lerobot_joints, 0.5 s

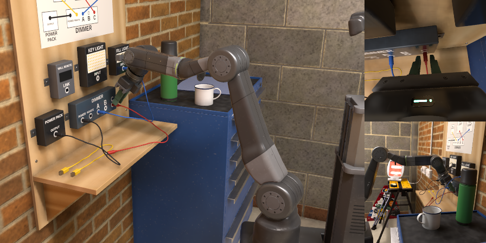R joints 24 34 52 7 61 -11, 670 -316 133, 55 -13 -82, -25 -97 -1, 24. Torso joints 278. Base. Camera 188 1148 589, 15 -93 -33, -99 -16 1
{"j1.pos": 23.9, "j2.pos": 33.5, "j3.pos": 51.5, "j4.pos": 6.7, "j5.pos": 61.0, "j6.pos": -10.9, "grip.pos": 21, "t1.pos": 278.4, "forward.pos": 0.0, "left.pos": 0.0, "turn_left.pos": 0.0}

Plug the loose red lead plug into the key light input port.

{"j1.pos": 23.1, "j2.pos": 28.7, "j3.pos": 52.3, "j4.pos": 14.4, "j5.pos": 66.9, "j6.pos": -24.3, "grip.pos": 21, "t1.pos": 278.4, "forward.pos": -0.1, "left.pos": 0.1, "turn_left.pos": 0.0}
